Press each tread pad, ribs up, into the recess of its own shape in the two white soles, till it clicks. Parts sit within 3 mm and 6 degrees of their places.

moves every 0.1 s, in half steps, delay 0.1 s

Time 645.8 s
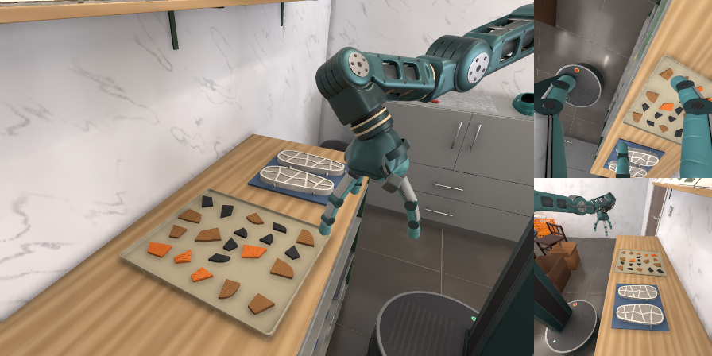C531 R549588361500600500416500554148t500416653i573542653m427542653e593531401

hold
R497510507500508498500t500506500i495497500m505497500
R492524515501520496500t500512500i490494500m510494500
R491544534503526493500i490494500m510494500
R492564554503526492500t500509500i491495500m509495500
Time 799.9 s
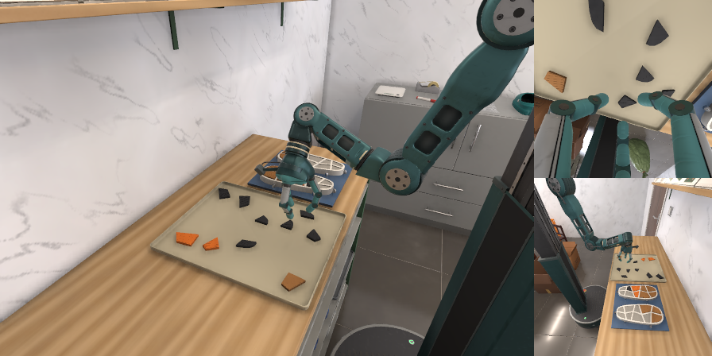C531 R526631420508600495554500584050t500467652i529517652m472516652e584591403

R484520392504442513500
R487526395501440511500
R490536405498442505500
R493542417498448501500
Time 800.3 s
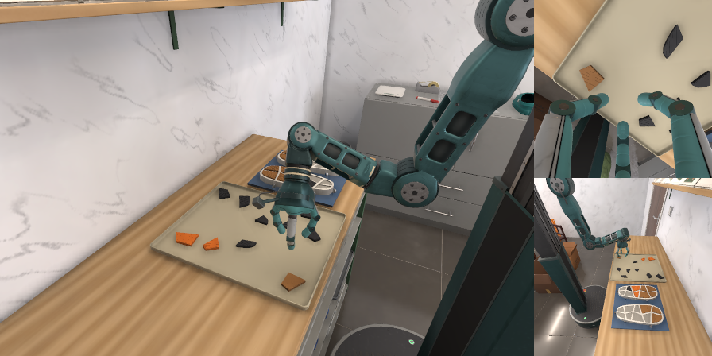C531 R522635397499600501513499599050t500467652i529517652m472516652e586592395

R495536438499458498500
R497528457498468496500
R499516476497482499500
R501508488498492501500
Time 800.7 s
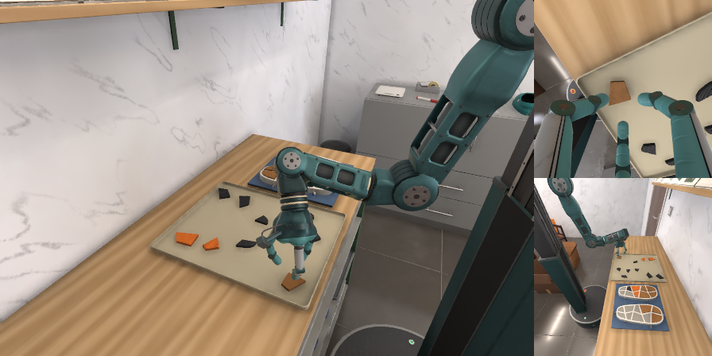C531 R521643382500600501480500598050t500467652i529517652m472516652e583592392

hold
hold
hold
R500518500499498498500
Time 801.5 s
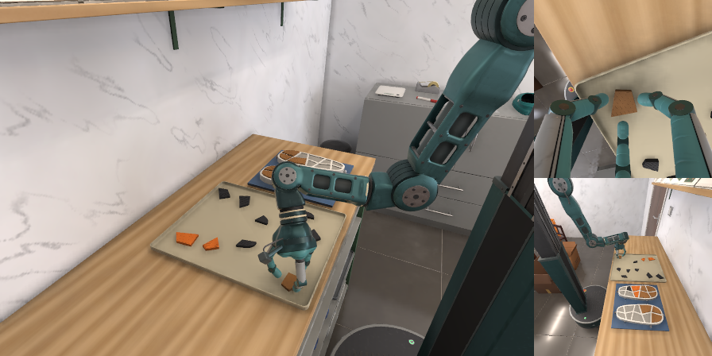C531 R522650381501600500476501597050t500467652i529517652m472516652e583591391

R500518500
R500510500
hold
Rt500504501i497498501m503498501
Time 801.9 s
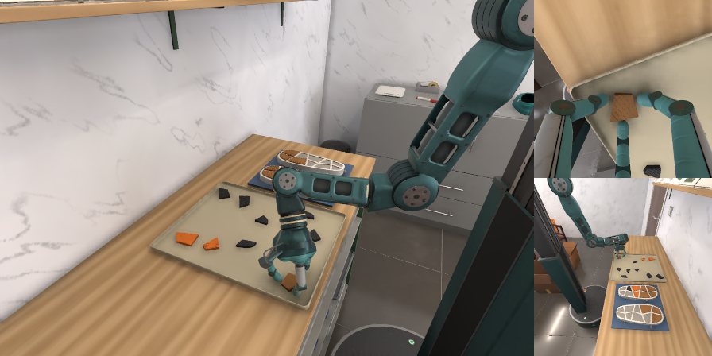C531 R522653381500600500476500597049t500467652i529517652m472516652e583591391

hold
Rt500505500
Rt500506499i496497500m504497500
Rt500507500i495497500m505497500
Rt500505500
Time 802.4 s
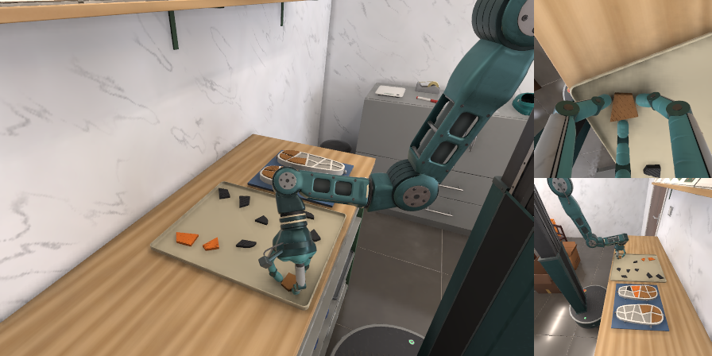C531 R522652381500600500476500597043t500472653i526515653m474515653e583591391

Rt500505500i496498500m504497500
Rt500503499i497498499m504498499
Rt500506497i492496497m508495497
Rt500508496i489494495m511494495
Ri490494496
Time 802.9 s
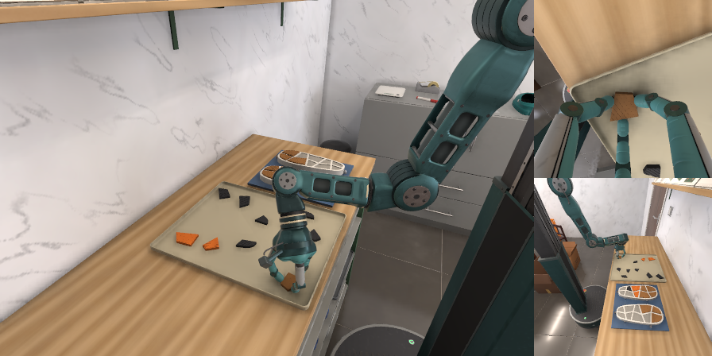C531 R522652381500600500476500597037t500476653i524514653m476514653e583591391

Rt500507497m509495496
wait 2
R500488500
R500470504
R497464517497512499500
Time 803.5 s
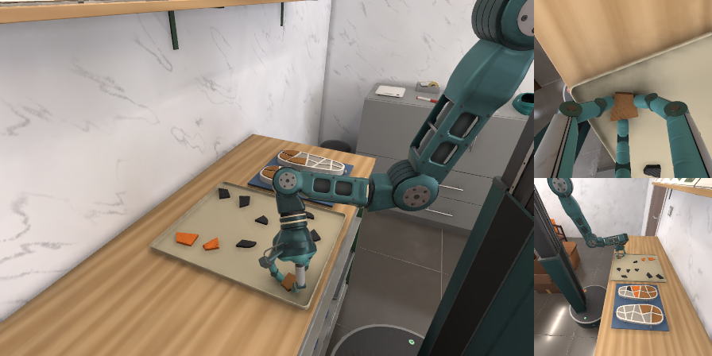C531 R522652381500600500476500597035t500476652i524514652m477513652e583592391

R498466532494524496500t500506498i492496497m507496498
R497460555490538494500t500505498i494496498m505497498
R494450571488550494500
R496448584489556490500m506497498
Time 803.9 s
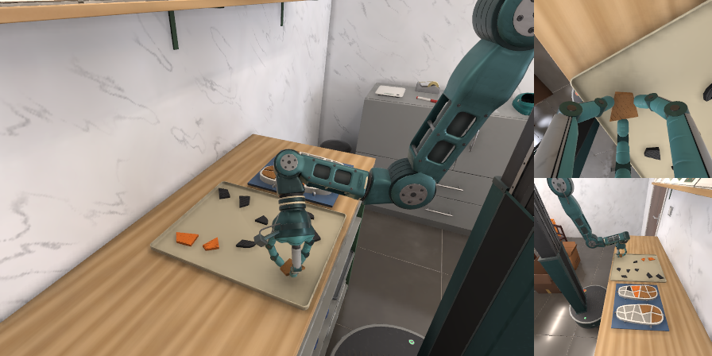C531 R521644387502600495492505600035t500476652i524514652m477513652e583591394

R499450589491560486500t500506498i493496497m507496497
R501456595494562483500i492495497m508495497
R504462600495562480500t500507497i491494496
R506466604499558479500m509495497
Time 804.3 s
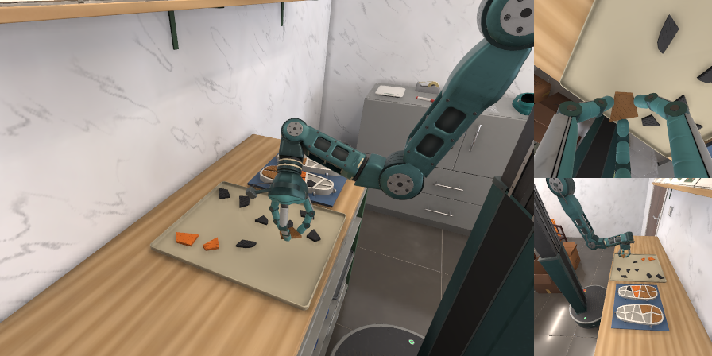C531 R521633406507599485537511592036t500476652i524514652m477513652e581590401

R507466607499556476500
R510468608499556476500
R513470609500554478500
R513472611503552479500
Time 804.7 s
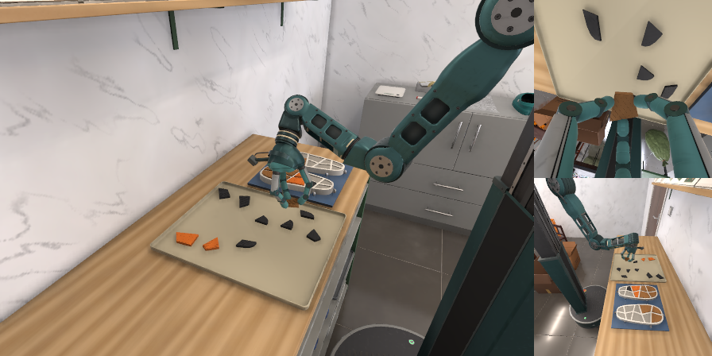C531 R523625429516596478574503568035t500476652i523514652m477513652e576586413

R515472610504552480500
R516472612505552482500
R516472612504550485500
R518472611505550487500
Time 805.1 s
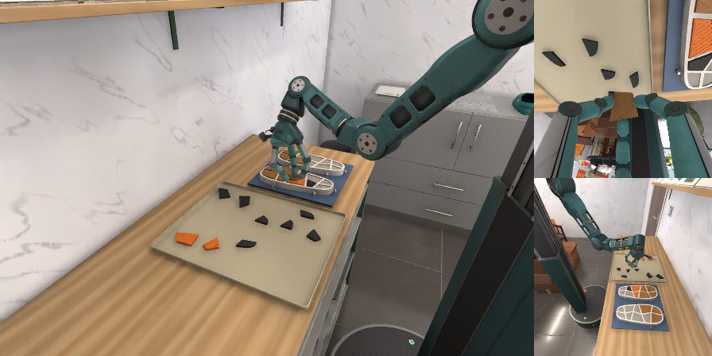C531 R526619454520594472594490533035t500476652i523514652m477513652e573579427

R521470612506552488500
R521470612508550489500
R521470612510548493500
R522470609510548497500
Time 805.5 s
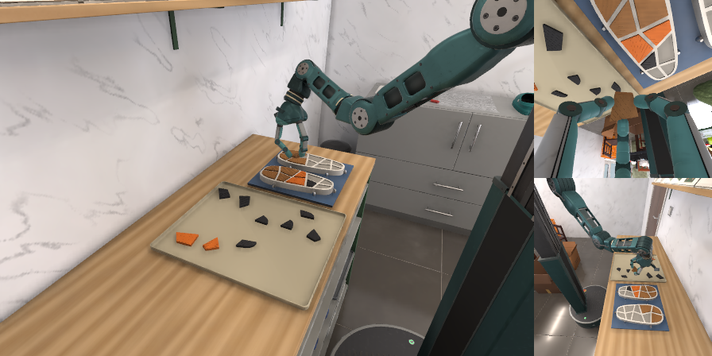C531 R530613478517593467598480495035t500476652i523514652m477513652e572568441

R522470611511548499500
R522472611513548500500
R522470609517546503500
R522470609518544505500
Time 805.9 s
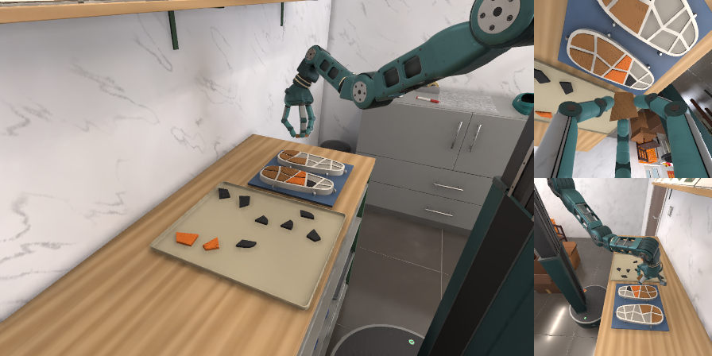C531 R535607502507595469589480459035t500476652i523514652m477513652e575556454

R522470607519544507500
R522470601520540510500
R520474592520536510500
R515480573517528507500
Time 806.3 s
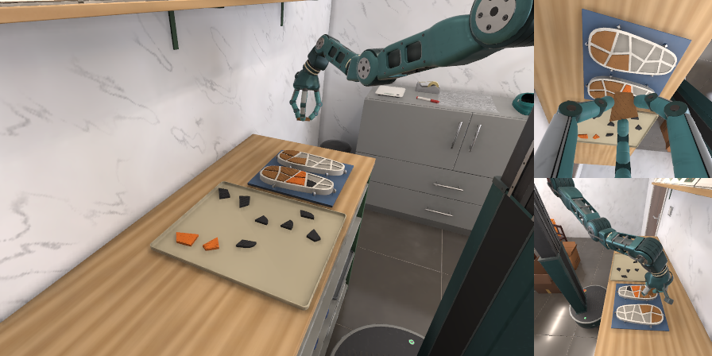C531 R540600526494598481571491430035t500476652i523514652m477513652e579544463

R510484553514520506500
R503492530509510505500
R500498513505504502500
R499500503
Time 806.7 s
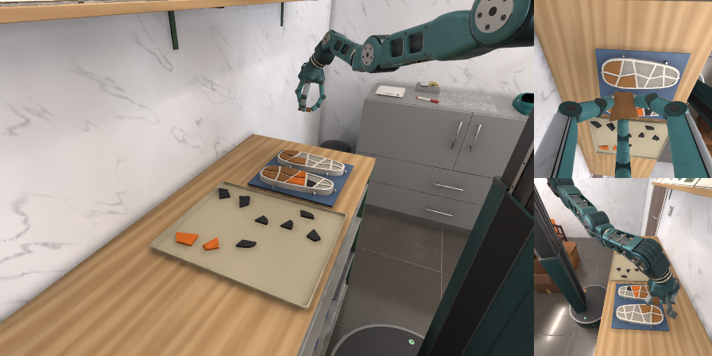C531 R542597538487599491559501420035t500476652i523514652m477513652e581537466

hold
hold
hold
R500506500e500502500
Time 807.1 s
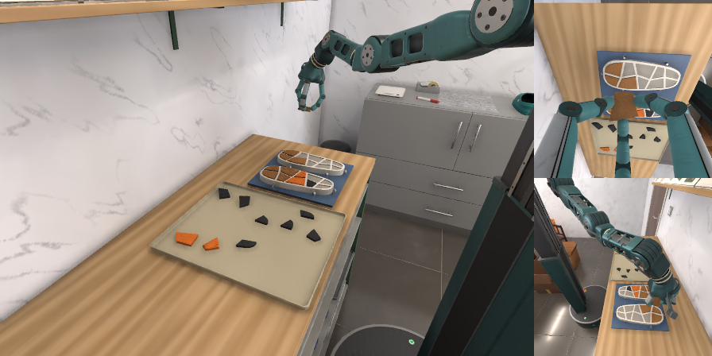C531 R542597539486599493559502419035t500476652i523514652m477513652e581538466

R500516500e500514500
R500528500e500528500
R500538500t500507498i491494497e500536500
R498548501i491494497e498536501
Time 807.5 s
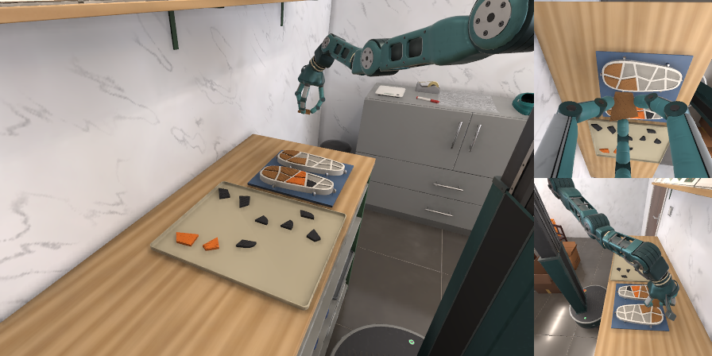C531 R542600539486599493559502419035t500476652i523514652m477513652e581541466

R498550501i492494497e498538501
R499544498i491493496e500542500
R500536500i491493496e500540500
R502540499t500505498i494495497m505496498e500540500
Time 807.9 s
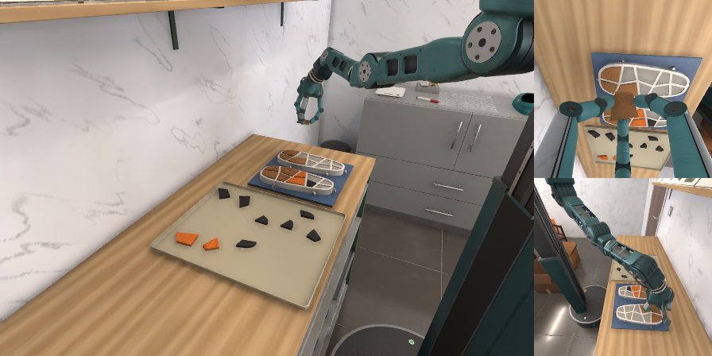C531 R542611539486599492559502419035t500476652i524514652m477513652e581549466

R502540499i495495498e500538500
R500534500i495495498e500536500
R500536500i494495498e500536500
R500534500i494495497e500536500
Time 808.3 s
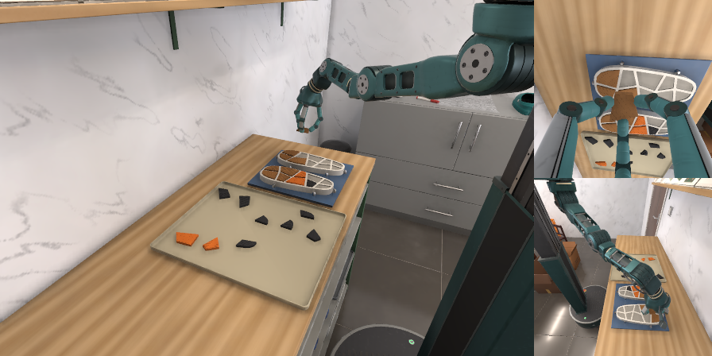C531 R542619539486599492559502419036t500476652i524514652m477513652e581558466

R500536500i494495497e500536500
R500538500i494495497e500538500
R500536500i494495498e500540500
R500536500i494495498e500540500
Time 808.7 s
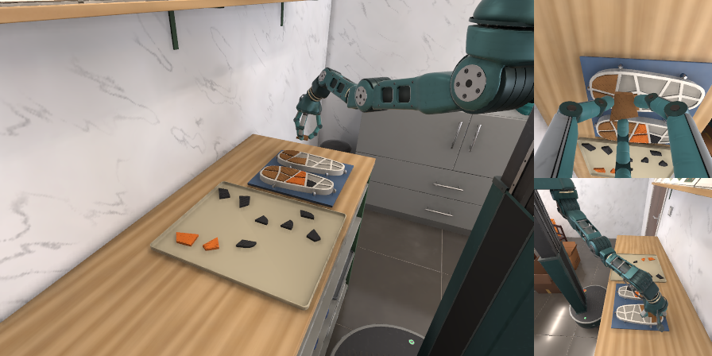C531 R542627539486599493559502419036t500476652i524514652m477513652e581566466

R500538500i494495498e500540500
R499540498i494495497e500540500
R499538498i494495497e500538500
R500534500i494495497e500536500
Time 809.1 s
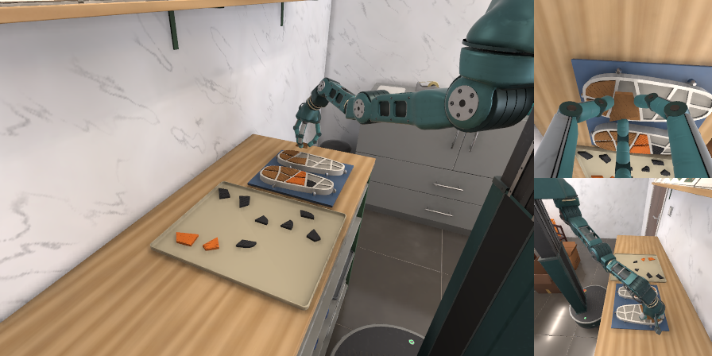C531 R542635539486599492559502419036t500476652i524514652m477513652e581574466

R500528500i494495498e500538500
R500516500i494495498e500530500
Ri494495498e500514500
Ri494494498
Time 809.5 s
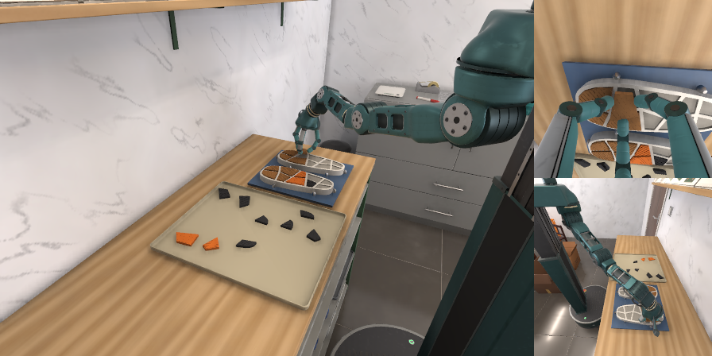C531 R542641539487599493559502419036t500476652i524514652m477513652e581582466

Ri494494497
Ri494494497
Ri494494497
R500504500t500503499i496496499m503497499
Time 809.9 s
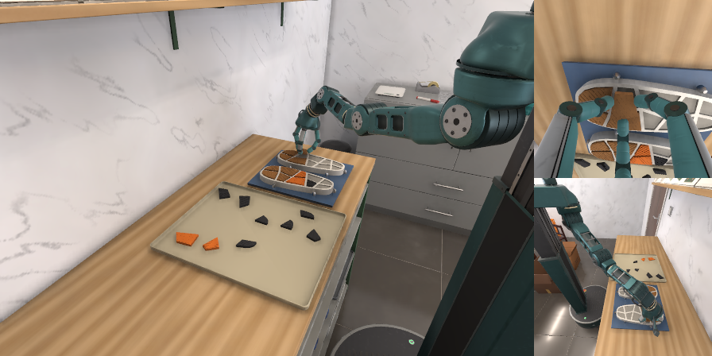C531 R542641539486599493559502419036t500476652i524514652m477513652e581582466

R501508497498500501500i497496499m502498499
R503510496i497496499m502498499
R503510496t500502499i497497498m502498499
R501508497i498497499m501498499
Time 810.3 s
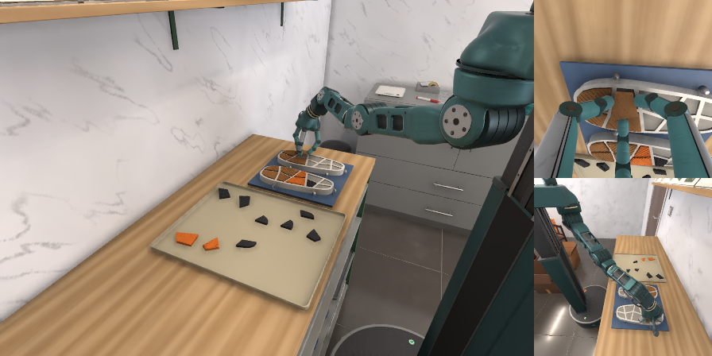C531 R542643538486599492559502419036t500476652i524514652m476514652e581582466

R500504500i498498499
Rt500502500i499498500m501499500
Rt500501500m501499500
Ri499499500m501499500
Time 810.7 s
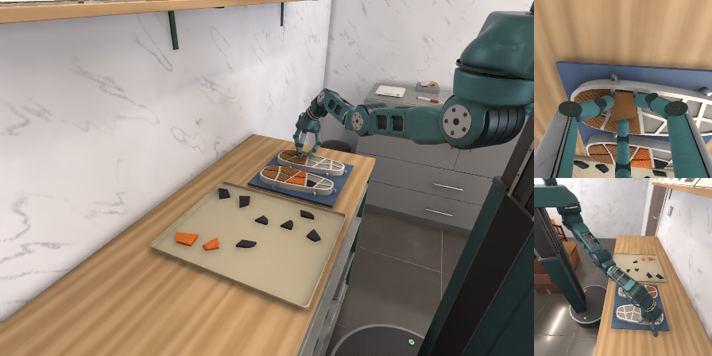C531 R543644538486599492559502419037t500475652i524514652m476514652e581583466

Rt500500499i499500500m500500499
Rt500499500i500500499m499500500
Rt500498500i501501500m499501500
Rt500497500i502501500m498501500
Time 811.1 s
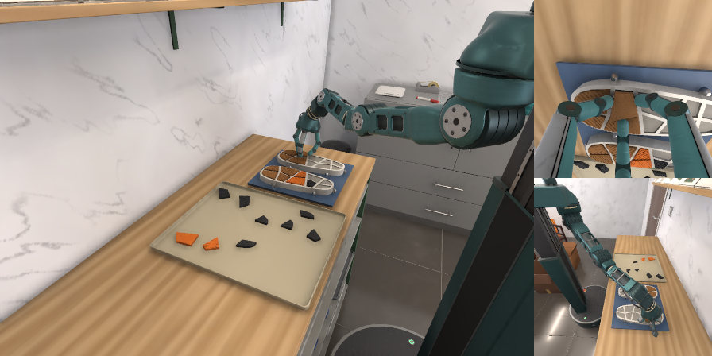C531 R543644538486599492559502419039t500475652i525514652m475514652e581583466

R500500500i502501500m498501500
Ri501500500m499500500
Ri499500500
Rt500499500
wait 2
R500490500
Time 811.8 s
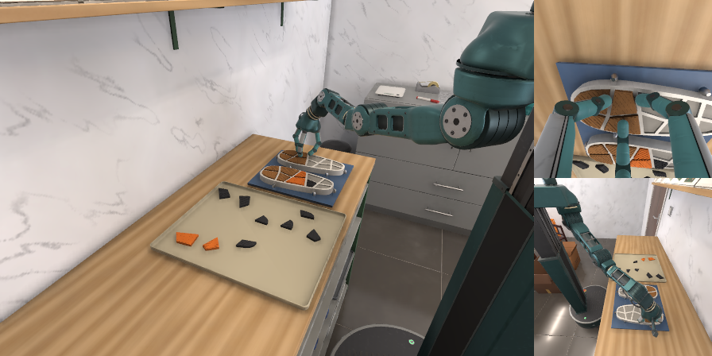C531 R543644538486599492559502419043t500472652i526515653m474515652e581582466

R496480497501500502500t500501500i498499499m501499500
R475484494504500509500t500499500i499500499
R456494492509502514500i499500500
R466506494507502510500i501500500
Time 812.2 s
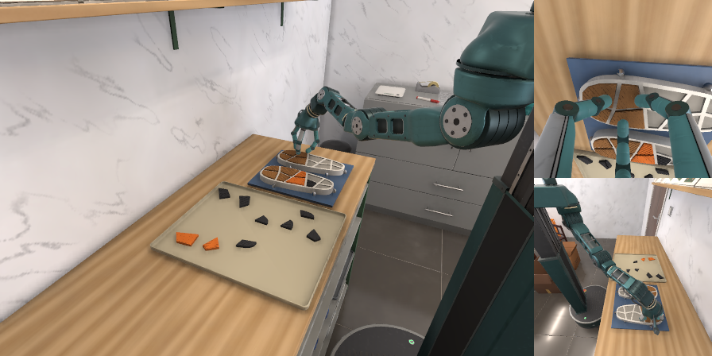C531 R539641538482598494559506419041t500472652i525514652m475515652e581586465

R488514497
R500522500m499500500
R507530501
R504534500i502501502
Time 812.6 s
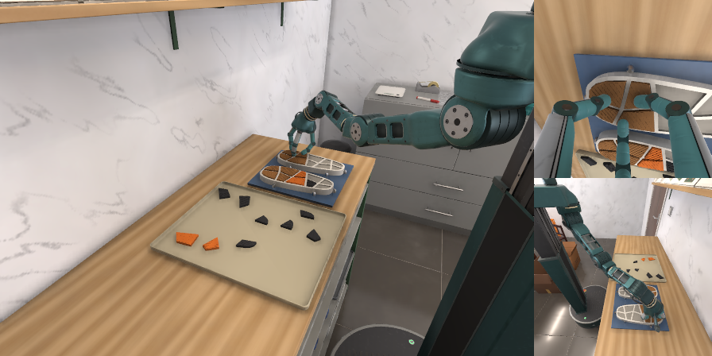C531 R537643538479598497558510419040t500471652i523513650m475515652e580589463

R502538499i505503504
Ri508505506
Ri511507507
Ri513508508
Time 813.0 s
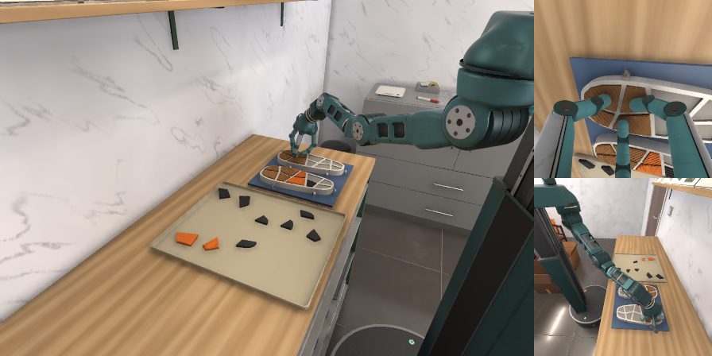C531 R538644538479598498558511419036t500471652i518510647m474515652e580589463

Ri515509509
R495526498i517510510
R497502499i519511510
R499478498t500496501i524514509m497502501
R494470487497490499500i524514505m497502500
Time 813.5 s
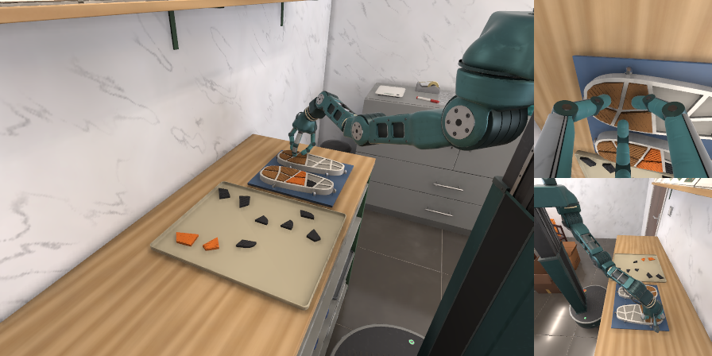C531 R537642538479598497558510419040t500471652i523513653m474515652e580589463

R482470471496480497500t500496500i519511501
R463468451498464492500i500500498
R449468436500452487500i489494497
R438478426502446486500i487492496
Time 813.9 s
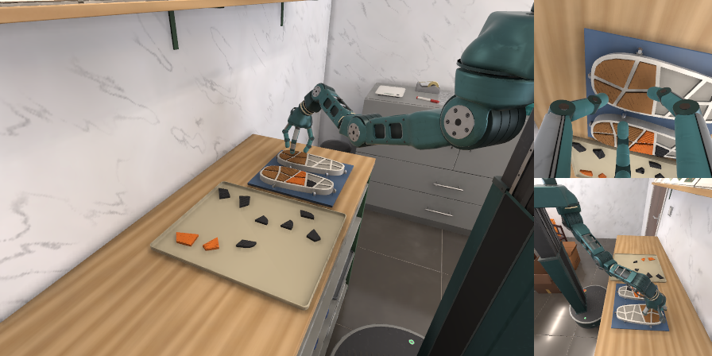C531 R532636530485599493573506432060t500466652i541524656m471517652e578589462

R435486420503442488500
R435492416502440490500i495497498
R437492415501438493500
R438496412502438495500
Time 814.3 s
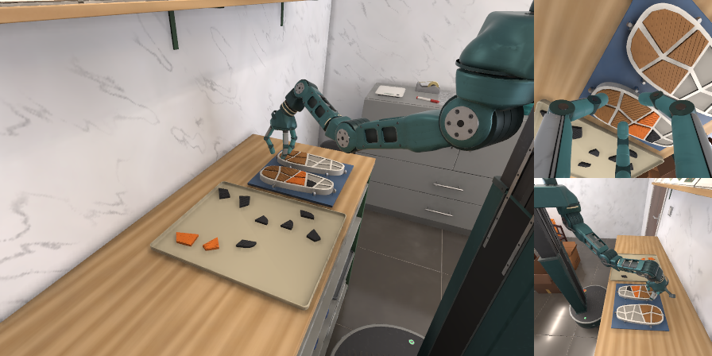C531 R518633513497600491595500470051t500466652i530517652m471517652e569591457

R436500413503440496500
R436504413504442498500
R436506413505442502500
R439512410504444505500
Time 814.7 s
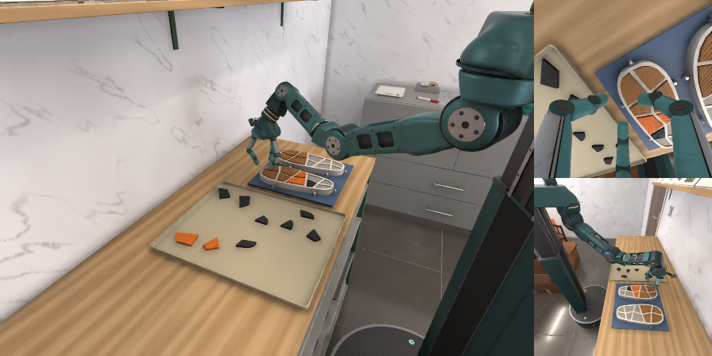C531 R504633494503600495599498515051t500466652i529517652m471517652e560593450

R441520411504450505500
R444532416502460504500
R451540426502470504500
R463536442501480502500
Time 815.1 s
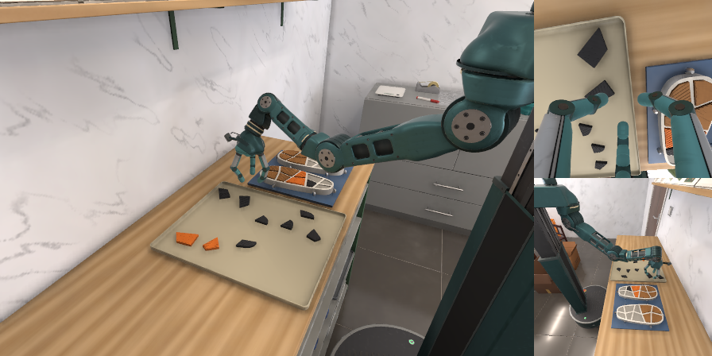C531 R492638475501600499588499548051t500466652i529517652m471517652e553597441

R474528459501488502500
R487518477
R496508491
hold
